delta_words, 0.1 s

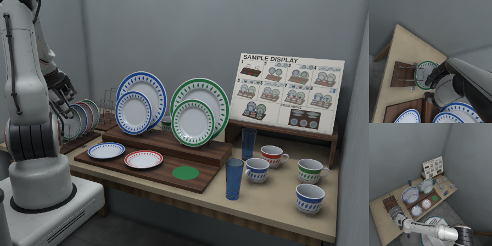R -477 438 1263, 42 91 8, -47 14 87, 18, tips 21 47 176, 34 86 178, 9 86 178, -14 57 94, -30 55 84. Base. Camera 1367, 0 35 94, 100 -1 0

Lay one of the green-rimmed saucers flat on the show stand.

R left 7 up 12 away 13 tipaway 5 cw 7 tipleft 4 close 1t500500500i500500500m500500500r500500500l500500500
